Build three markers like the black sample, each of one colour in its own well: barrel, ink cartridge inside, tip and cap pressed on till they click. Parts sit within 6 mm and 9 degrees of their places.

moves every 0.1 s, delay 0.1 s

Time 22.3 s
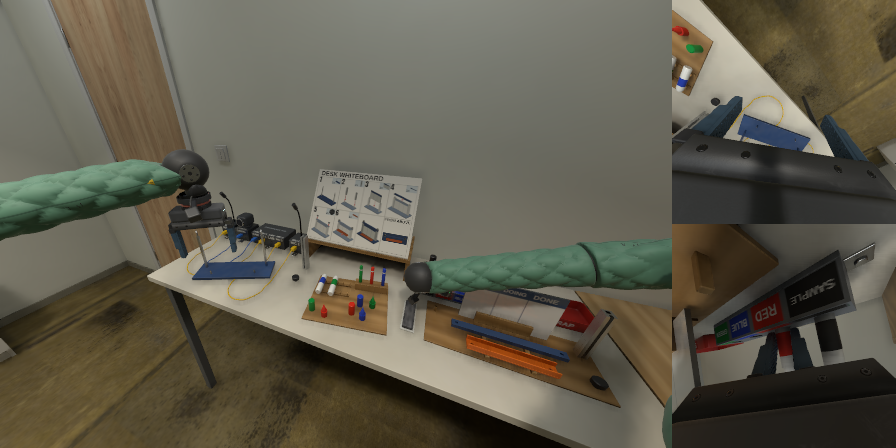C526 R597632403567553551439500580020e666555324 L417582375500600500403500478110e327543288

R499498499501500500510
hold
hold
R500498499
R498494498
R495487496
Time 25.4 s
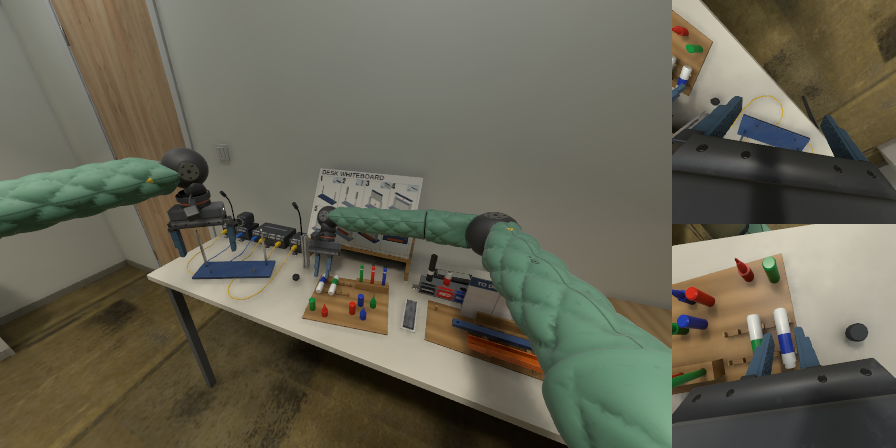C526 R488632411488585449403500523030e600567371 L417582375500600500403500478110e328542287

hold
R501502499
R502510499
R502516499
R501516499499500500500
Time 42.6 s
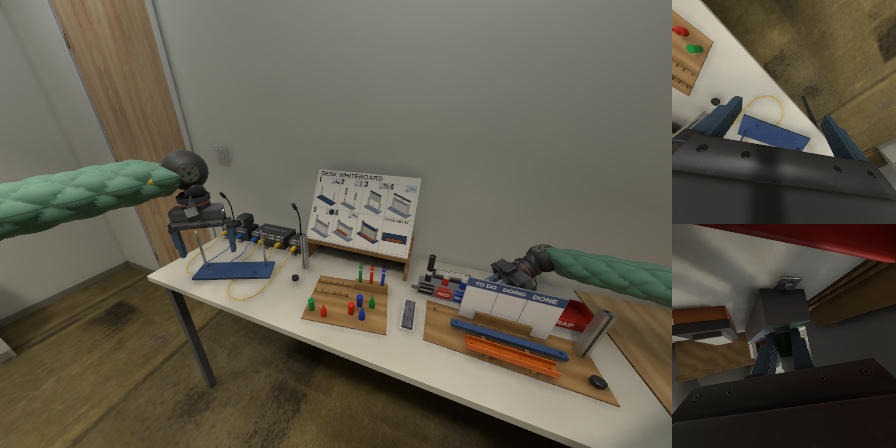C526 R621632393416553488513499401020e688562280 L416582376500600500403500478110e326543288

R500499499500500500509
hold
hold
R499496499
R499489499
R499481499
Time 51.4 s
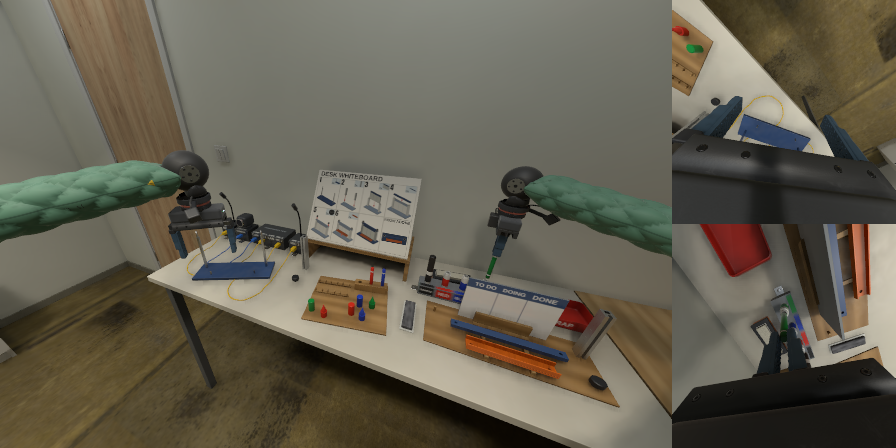C526 R622595393500600500446500416011e686559285 L417583376500600500403500478110e326543288

R499502499
R499508499
R499513498501500500500
R499517498
R499525499
R499533499
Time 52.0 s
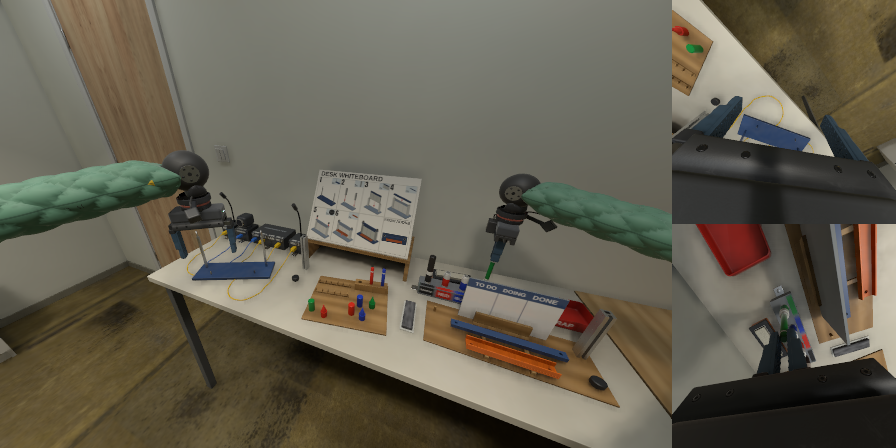C526 R622601393500600501446501416011e686559284 L417583376500600500403500477110e326543288

R499538499
R499535499
R499525498
R499513498
R500505498
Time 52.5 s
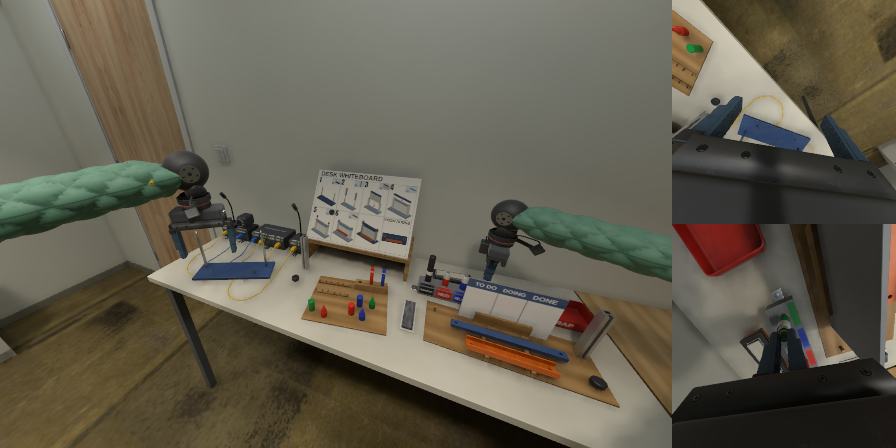C526 R622618393500600500446500416011e687561283 L417583376500600500403500478110e326543288

R499500499
hold
hold
R500498499
hold
R500498499500500500513
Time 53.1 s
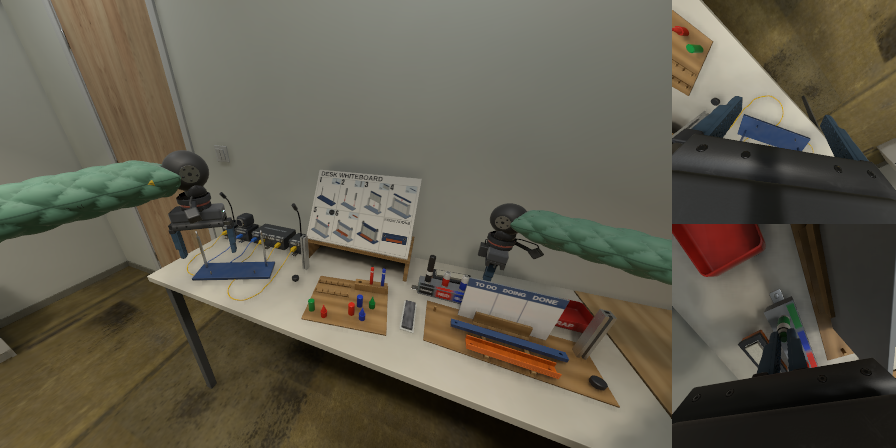C526 R622620393500600501446501416011e687561283 L417583376500600500403500477110e326543288

R499498499
hold
hold
R499495498
R499489498
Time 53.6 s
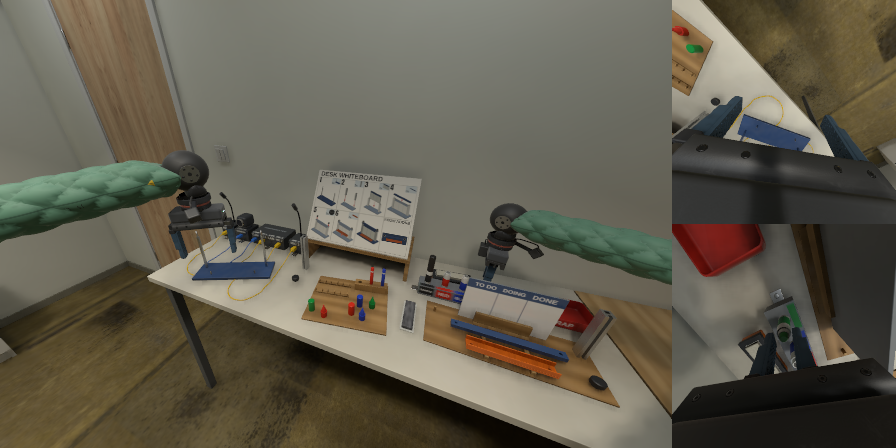C526 R622620393500600500446501416024e687561283 L417583376500600500403500478110e326543288

R492484499
R479482500
R464484501
R454488502e487501533 Le503502504
R450492502
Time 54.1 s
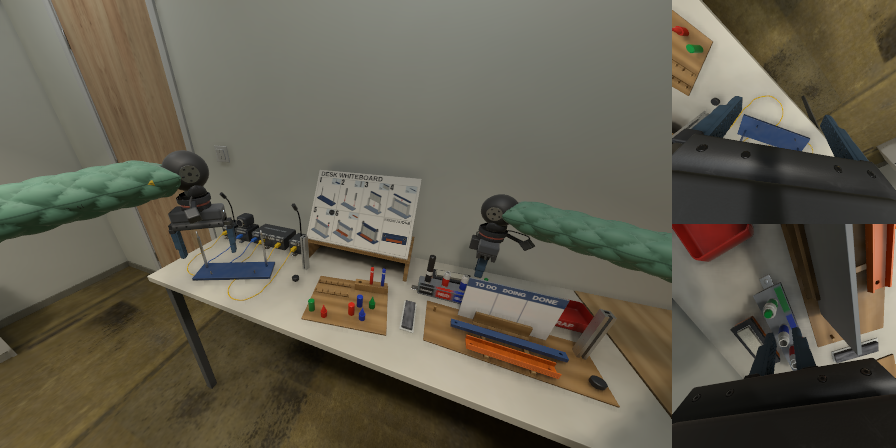C526 R612614393500600501446501416024e685561288 L416583376500600500403500477110e326543288

R444491504
R444493505
R446496505
R448497506499501501500
R448497507
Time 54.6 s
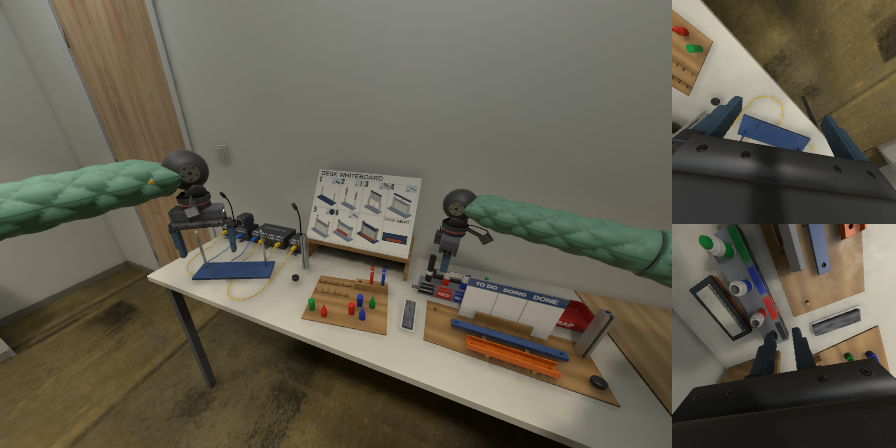C526 R585611396501600500446501416024e677561306 L417582376500600500403500478110e327543288

R448498509e471501545
R448498510
R449499510
R450500511
R453503512
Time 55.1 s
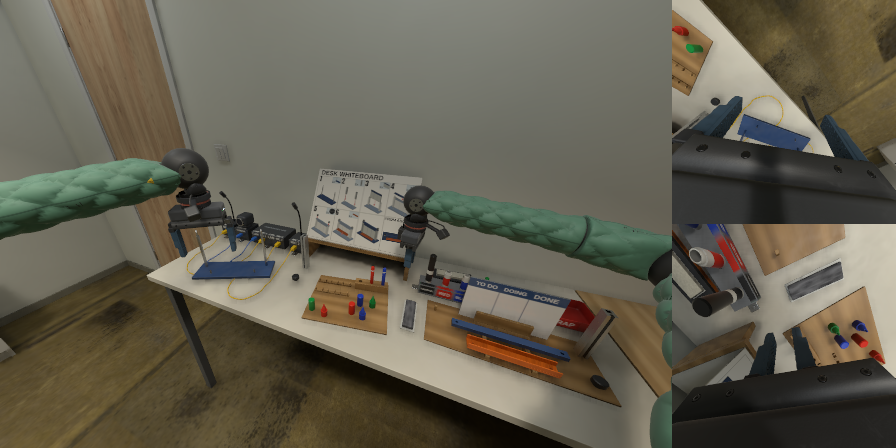C526 R558611402500600499446499416024e663562327 L417582375500600500403500477110e327543288

R459506511
R472509507
R486511502
R497508499e493503506
R500503499e497500503
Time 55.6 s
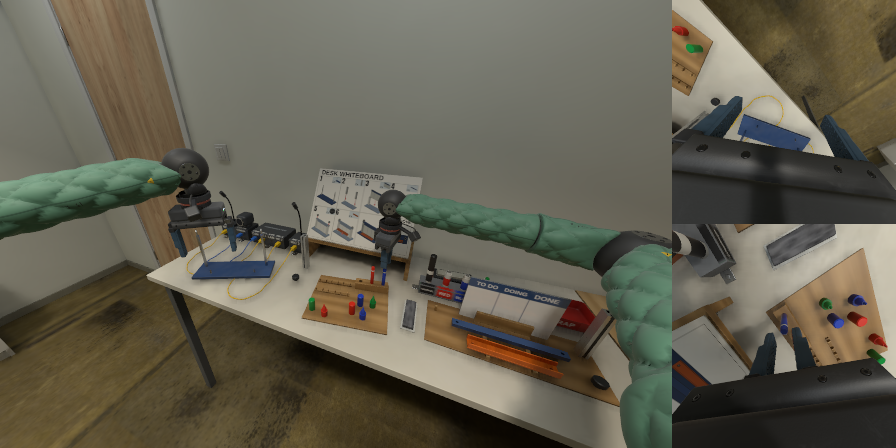C526 R543615406500600499446499416024e651564340 L417582375500600500403500478110e327542288

hold
hold
hold
hold
hold
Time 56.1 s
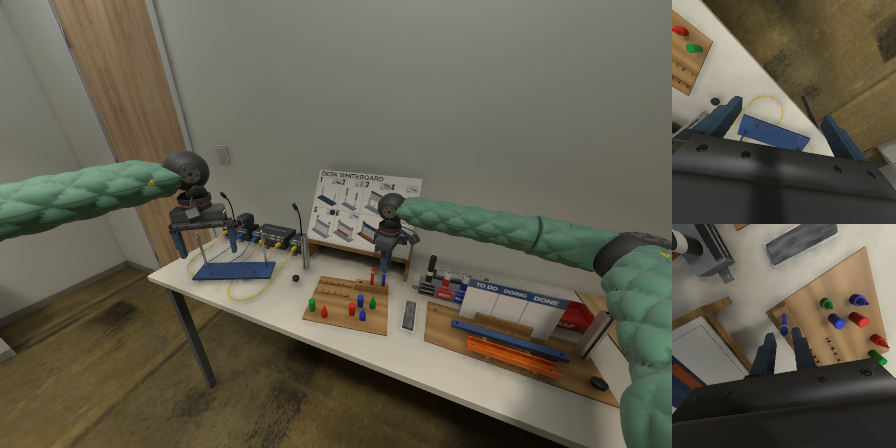C526 R543617406500600500446499416024e651565340 L417583375500600500403500477110e327543288

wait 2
R499502499
R499506499501499499500
R499508499
R500507498
R500504498
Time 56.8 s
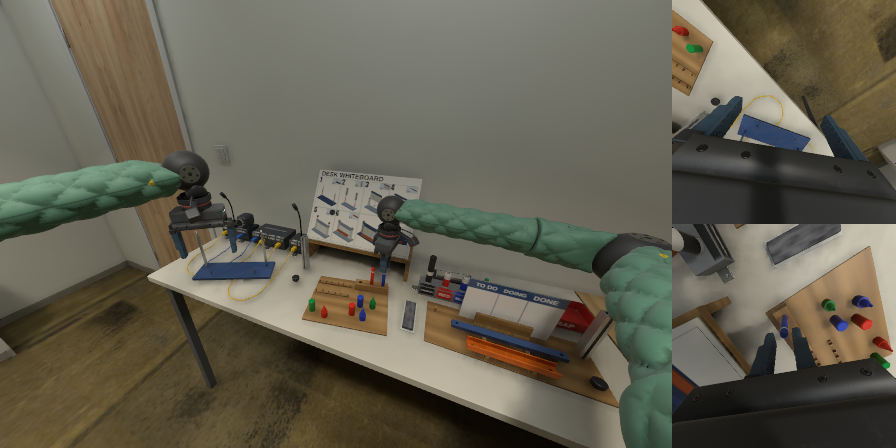C526 R543620406500600500446500416024e651566340 L417583375500600500403500477110e327543288

hold
hold
R499498499500500500485
hold
hold
hold
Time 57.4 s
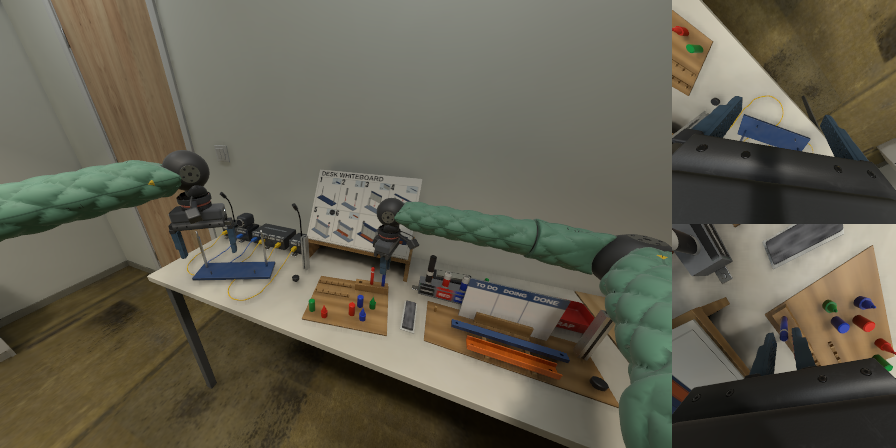C526 R543621406500600500446500416014e651566340 L417583375500600500403500478110e327543288

hold
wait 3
R500490499
R500481499
R502472498
R507468497
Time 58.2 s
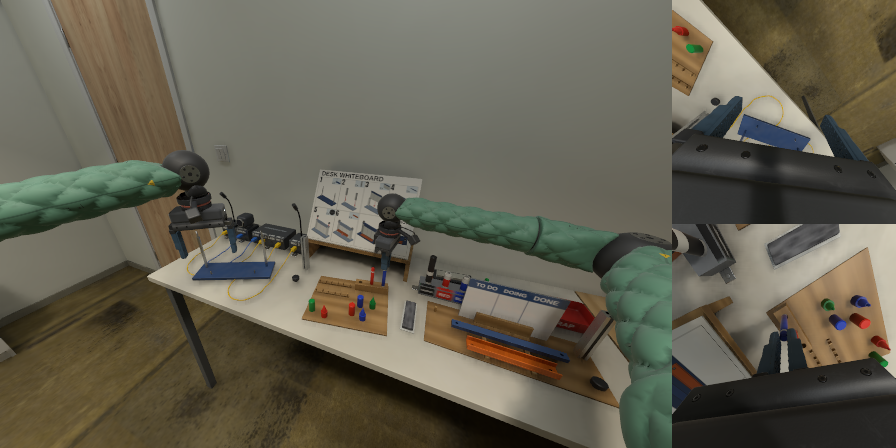C526 R543617406500600500446500416011e651565340 L417583375500600500403500478110e327543288

R522466495
R537469493
R547474492e525491474 Le503504505
R551479492e525491471
R552482492
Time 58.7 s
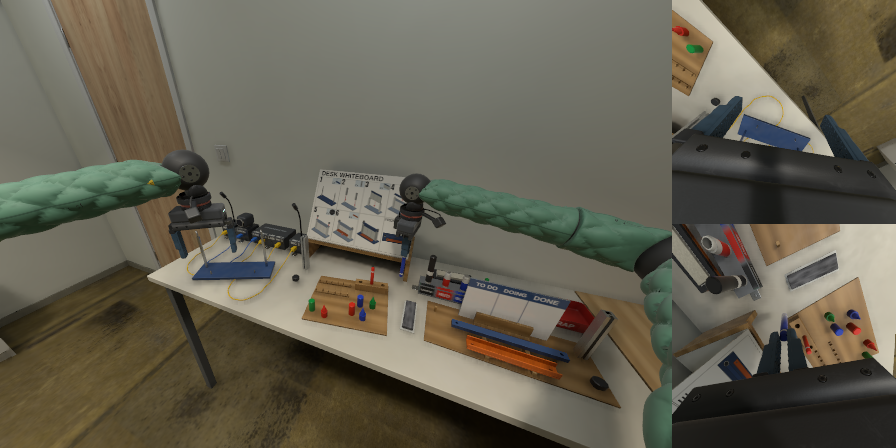C526 R557602404500600501446501416011e660560331 L417583375500600500403500478110e327543288

R553483492
R554485493
R553487493
R554488493499500500500
R554489494
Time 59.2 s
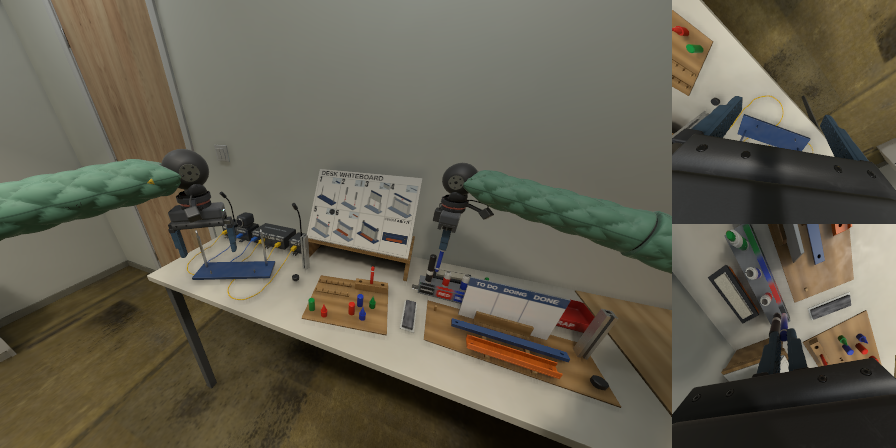C526 R588594400500600500446500416011e674558312 L417582375500600500403500477110e327543288

R549493495
R543497495
R527503497
R511507498
R501505499
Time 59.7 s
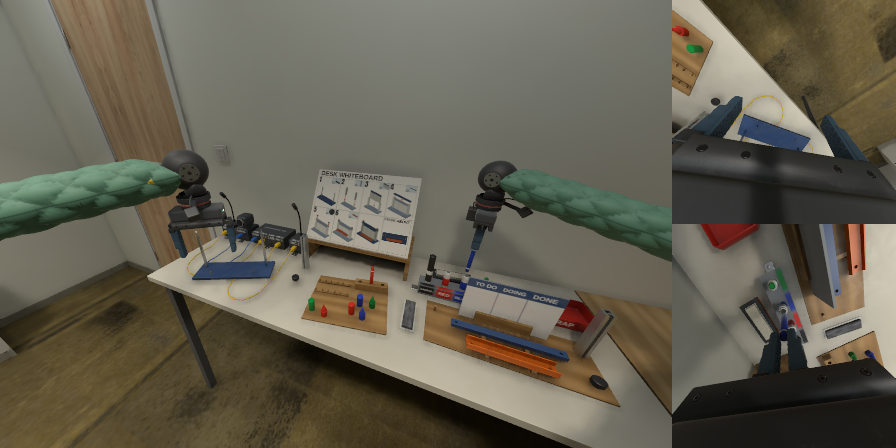C526 R609593398500600500446499416011e681559297 L417582376500600500403500477110e326543288

hold
hold
hold
hold
R499502498501500499500
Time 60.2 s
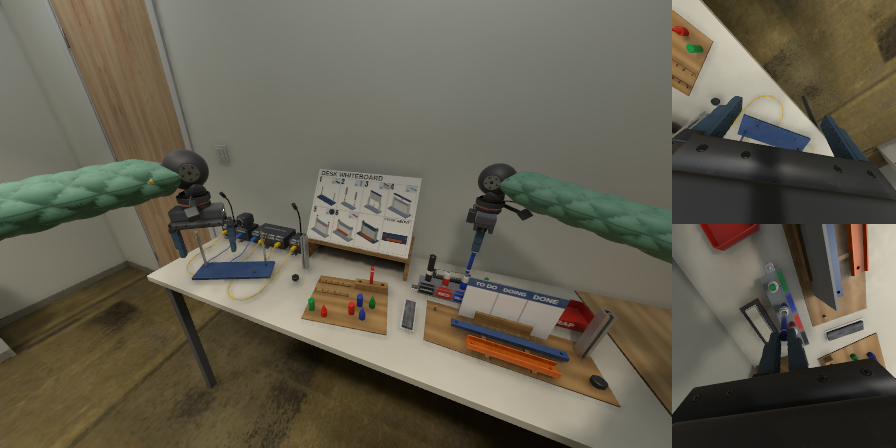C526 R609594398500600499446500416011e682559296 L417582375500600500403500477110e327543288

R498508498500500498500
R498513499500500498500
R499517499
R500525499
R500534498e500503503
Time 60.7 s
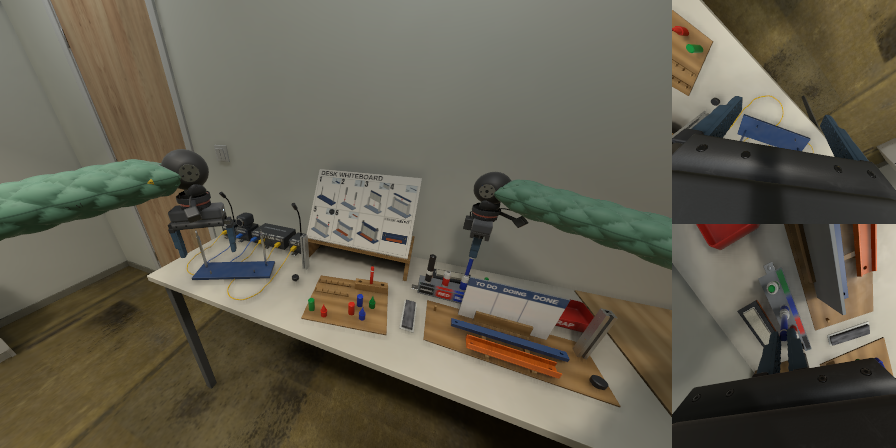C526 R609601398502600500446501416011e682560296 L417582376500600500403500477110e327543288

R499537498e499503505
R499535499e498504505
R499525499
R499514499
R499504499
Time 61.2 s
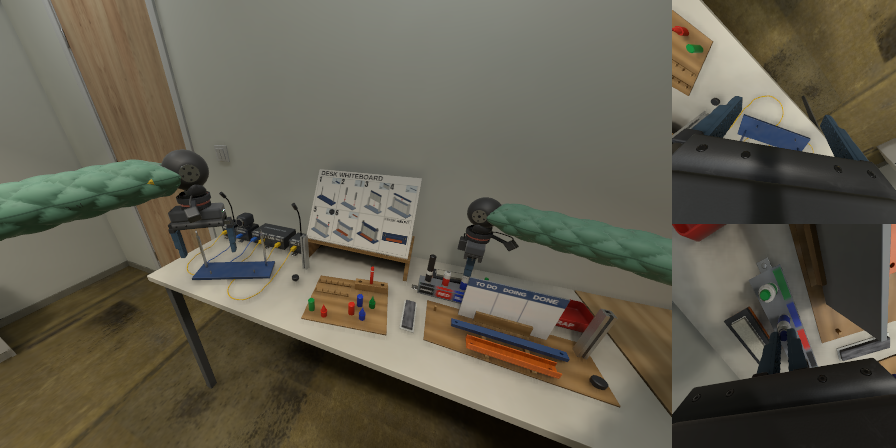C526 R609619398502600500446501416011e682561295 L417582376500600500403500477110e326543288

hold
hold
R499498498500500500513
hold
hold
hold
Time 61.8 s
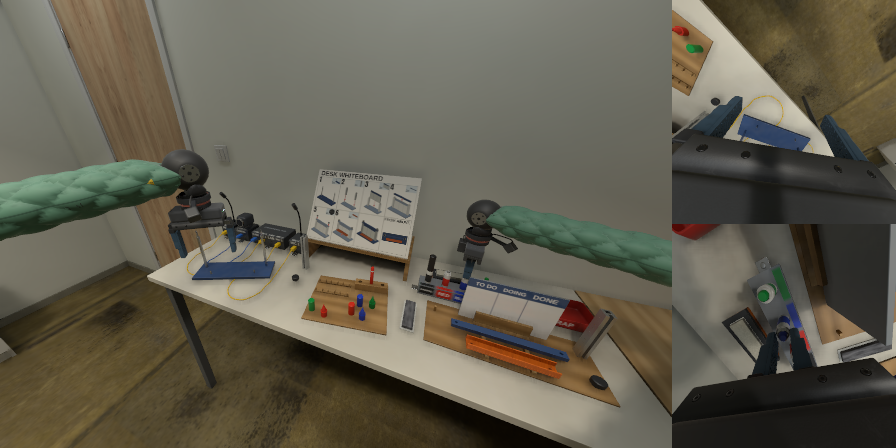C526 R609620398502600500446501416019e682562295 L417582376500600500403500477110e327543288

R499497499
R499491499
R495485498
R481482496
R465483494
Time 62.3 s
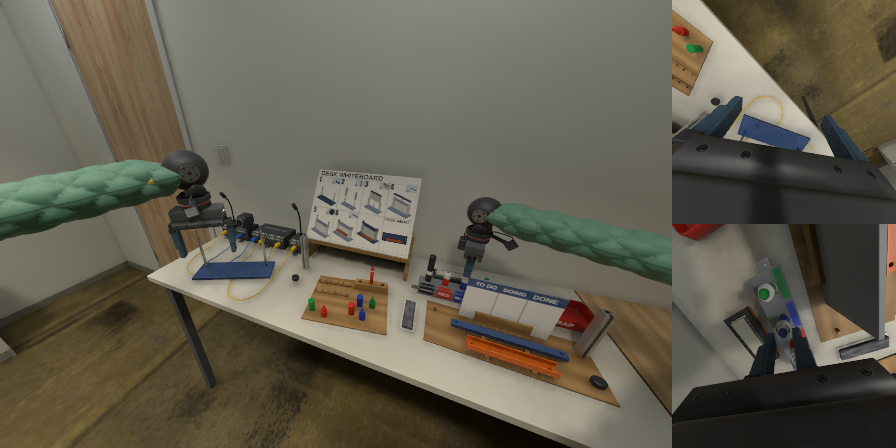C526 R608617398502600500446501416024e682561296 L417582376500600500403500478110e326543288

R453486495
R446489496
R444493498e479500540
R444494500500500501500e475499542
R444495503e473499543
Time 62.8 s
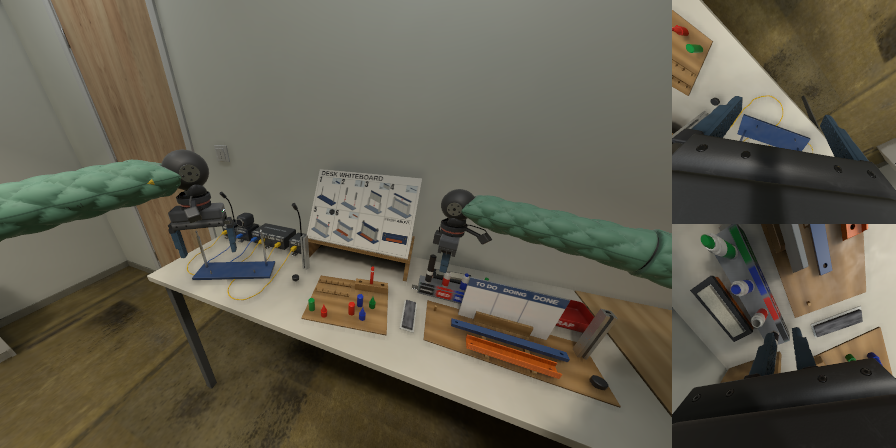C526 R584611396502600500446501416024e675562310 L417582376500600500403500477110e327543288

R444496505
R444497508500500501500
R444498510
R445499513
R447501515501500501500
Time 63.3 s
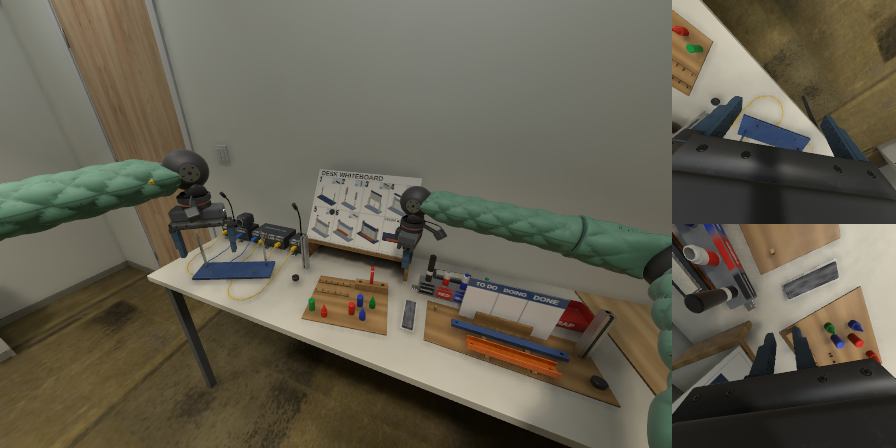C526 R555610400501600499446500416024e660562331 L417582375500600500403500478110e327543288

R453505515e462503536
R460509514
R475511509
R490513504
R499507500
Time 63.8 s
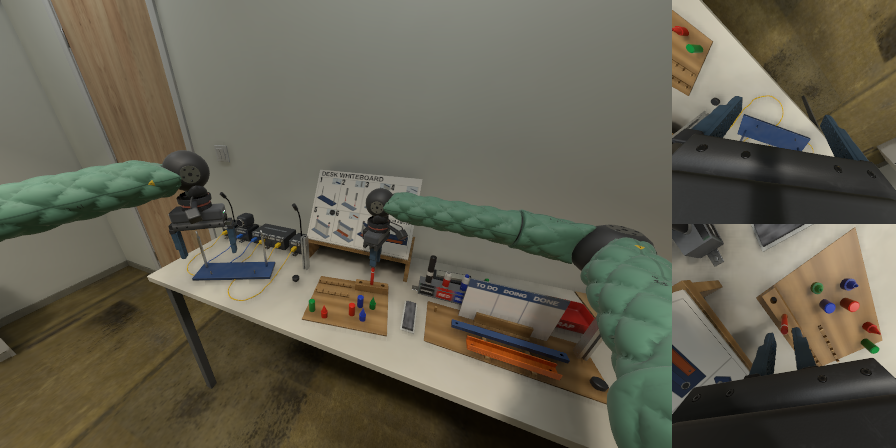C526 R533615408500600500446500416024e644564347 L417583375500600500403500478110e327543288

hold
hold
R500499499
hold
hold
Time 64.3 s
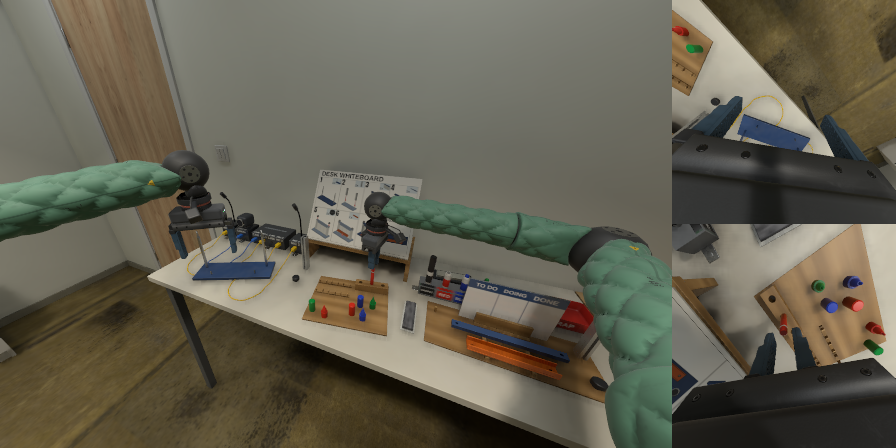C526 R533617408500600500446500416024e644565347 L417583375500600500403500477110e327543288

hold
R500499499
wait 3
R500502499
R500506499
R500508499
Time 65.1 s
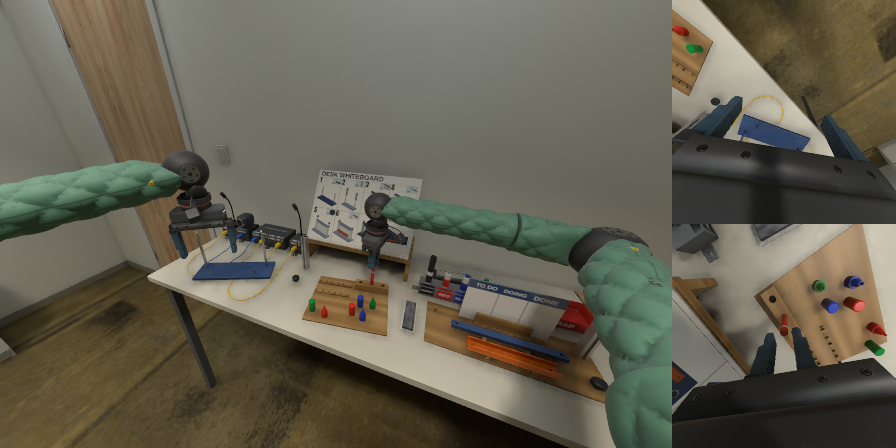C526 R533618408500600500446500416024e644566347 L417583375500600500403500478110e327543288

R500507499
hold
R499500499
R499499499500500500485
hold
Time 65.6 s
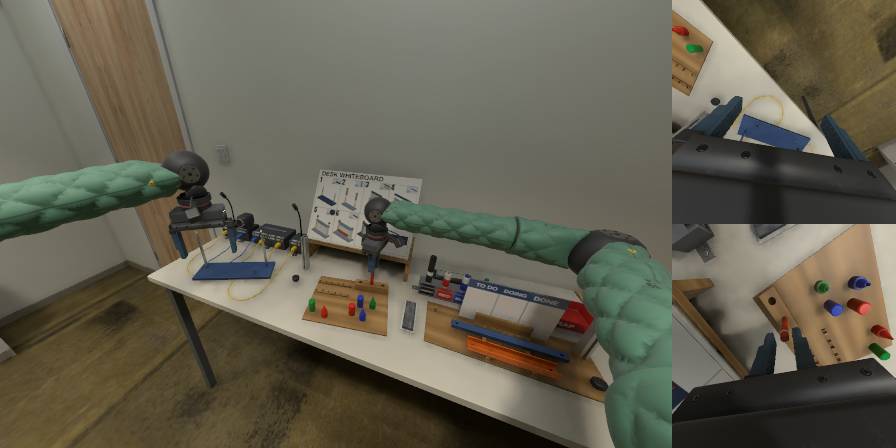C526 R533621408500600500446500416024e644567347 L417583375500600500403500478110e327543288

hold
hold
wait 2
R500490499
R500481498
R502472497
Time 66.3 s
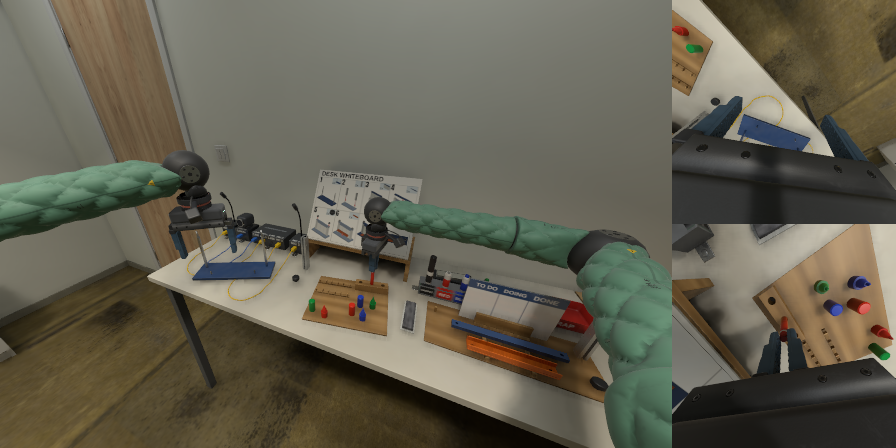C526 R533620408500600500446500416011e644567347 L417583375500600500403500477110e327543288

R506468496e500488501 Le503504505
R519467491
R534471485
R545476484
R550480485
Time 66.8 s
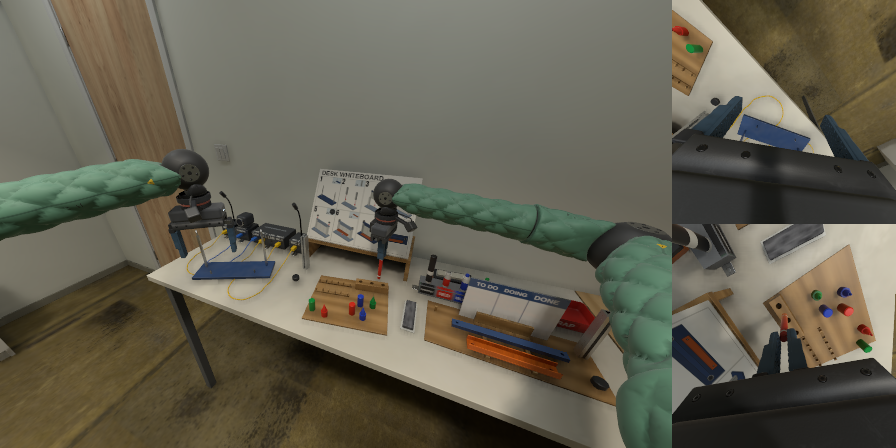C526 R541605405500600500446500416011e651560341 L417582375500600500403500478110e328543288

R553484488
R553485491e528495467
R553485495
R552485498
R554486501
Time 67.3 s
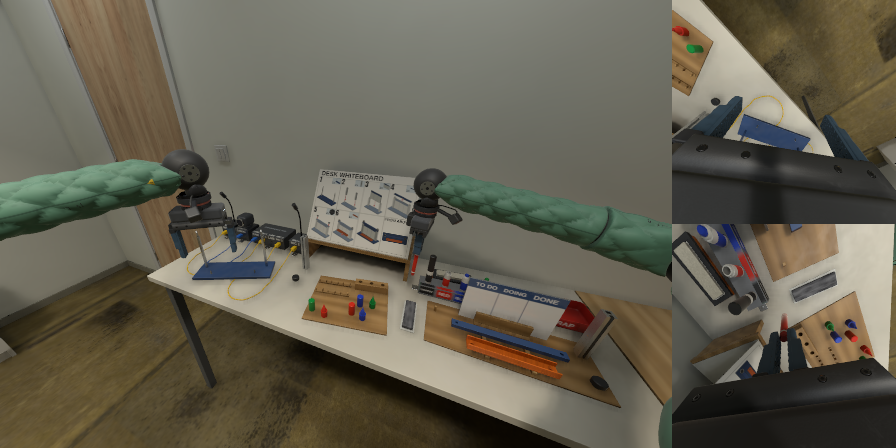C526 R568597400500600500446500416011e667558322 L417582375500600500403500478110e327543288

R551488503
R547491506
R540494507
R524501505
R510506502
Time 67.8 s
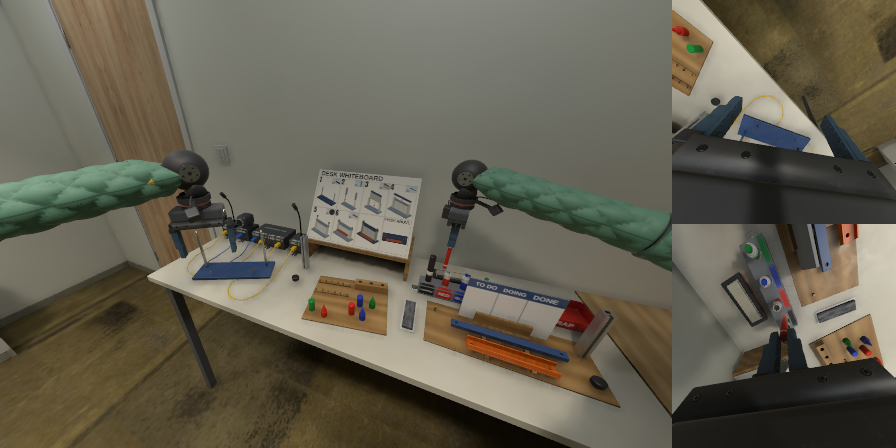C526 R594592402500600500446500416011e676558308 L417582375500600500403500477110e327543288

R501505500
hold
hold
hold
hold
hold
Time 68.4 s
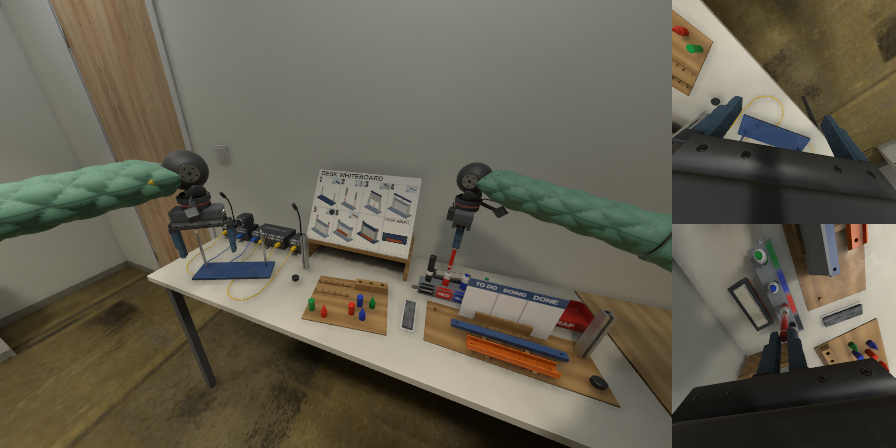C526 R597595403500600500446500416011e677559307 L417582375500600500403500477110e327543288

R498498499
hold
hold
hold
R499502498500500499500
R499507498499500498500
